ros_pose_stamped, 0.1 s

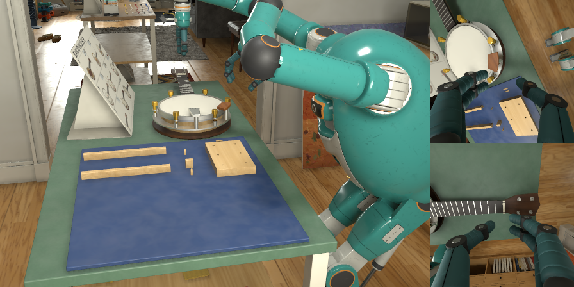R 541 -487 161, 1 -2 -100, 7 -100 2, 24, tips 0 -21 145, 12 20 146, -12 20 146. L 387 -54 166, 26 -23 -94, -85 41 -33, 48, tips 0 33 145, 12 -32 146, -12 -32 146. Base. Camera 601 1279 568, -9 -91 -41, -99 10 0
right_pose: {position: {x: 0.5410, y: -0.4872, z: 0.1615}, orientation: {x: 0.999, y: 0.036, z: 0.005, w: 0.008}}
right_gripper: {position: 0.0236}
right_thumb: {thumb_x: 0.0000, thumb_y: -0.0210, thumb_z: 0.1455}
right_index: {index_x: 0.0115, index_y: 0.0196, index_z: 0.1465}
right_middle: {middle_x: -0.0115, middle_y: 0.0198, middle_z: 0.1463}
left_pose: {position: {x: 0.3867, y: -0.0537, z: 0.1659}, orientation: {x: -0.515, y: 0.839, z: -0.169, w: 0.049}}
left_gripper: {position: 0.0476}
left_thumb: {thumb_x: 0.0000, thumb_y: 0.0328, thumb_z: 0.1450}
left_index: {index_x: 0.0115, index_y: -0.0320, index_z: 0.1463}
left_middle: {middle_x: -0.0115, middle_y: -0.0318, middle_z: 0.1464}
base: {forward: 0.0000, left: 0.0000, turn_left: 0.000}

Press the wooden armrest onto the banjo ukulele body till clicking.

right_pose: {position: {x: 0.5390, y: -0.4859, z: 0.1685}, orientation: {x: 0.999, y: 0.035, z: 0.003, w: 0.000}}
right_gripper: {position: 0.0243}
right_thumb: {thumb_x: 0.0000, thumb_y: -0.0212, thumb_z: 0.1456}
right_index: {index_x: 0.0115, index_y: 0.0198, index_z: 0.1464}
right_middle: {middle_x: -0.0115, middle_y: 0.0196, middle_z: 0.1471}
left_pose: {position: {x: 0.3869, y: -0.0537, z: 0.1658}, orientation: {x: -0.515, y: 0.839, z: -0.169, w: 0.049}}
left_gripper: {position: 0.0480}
left_thumb: {thumb_x: 0.0000, thumb_y: 0.0330, thumb_z: 0.1450}
left_index: {index_x: 0.0115, index_y: -0.0323, index_z: 0.1463}
left_middle: {middle_x: -0.0115, middle_y: -0.0320, middle_z: 0.1463}
